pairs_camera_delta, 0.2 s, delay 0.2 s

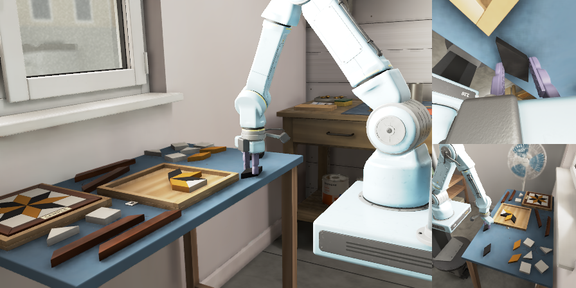R 109 72 1244, 4 98 22, -42 -18 89, 38. Camera 1146, -4 -98 -22

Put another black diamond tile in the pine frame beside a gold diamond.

position x=-1 y=-17 z=-4 grip=-4
